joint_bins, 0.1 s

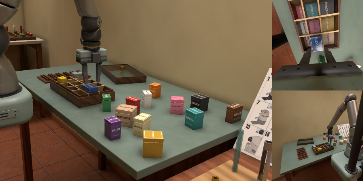R joints 21 23 32 133 -25 29 -59, 399 43 99, 0 0 -100, 100 -2 0, 44. Torso joints 531. Base. Camera -101 -936 411, 56 77 -31, 81 -58 4

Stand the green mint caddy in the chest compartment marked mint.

135 127 122 127 131 127 130 102 128 128 128 128
